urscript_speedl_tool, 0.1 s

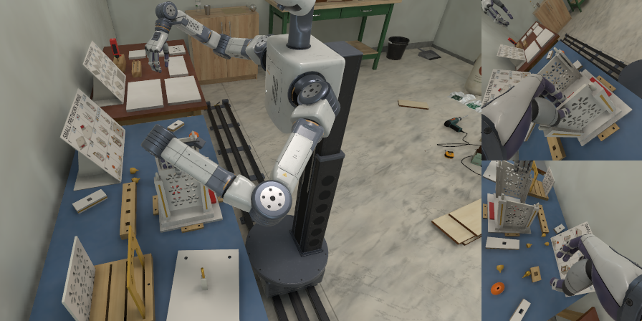R -344 507 1277, 0 100 0, -43 0 -90, 42, tips 15 18 124, 24 75 126, 6 75 125, -10 40 66, -22 40 59. L -211 646 761, 0 100 5, 9 5 -99, 2, tips 15 -37 124, 21 -55 126, 4 -53 126, -12 -50 122, -28 -50 110. Base. Camera 895, -1 63 78, 100 1 0

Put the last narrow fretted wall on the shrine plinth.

speedl(in_tool([0.000, 0.000, 0.000, 0.00, 0.00, 0.00]), a=5) # right
rq_move(143) # right
set_thumb([0.000, 0.000, 0.000]) # right
set_index([0.000, 0.000, 0.000]) # right
set_middle([0.000, 0.000, 0.000]) # right
set_ring([0.000, 0.000, 0.000]) # right
set_little([0.000, 0.000, 0.000]) # right
speedl(in_tool([-0.001, 0.006, 0.090, 0.00, 0.00, 0.00]), a=5) # left
rq_move(255) # left
set_thumb([0.000, 0.000, 0.000]) # left
set_index([0.000, 0.000, 0.000]) # left
set_middle([0.000, 0.000, 0.000]) # left
set_ring([0.000, 0.000, 0.000]) # left
set_little([0.000, 0.000, 0.000]) # left
set_base([0.000, 0.000, 0.00])
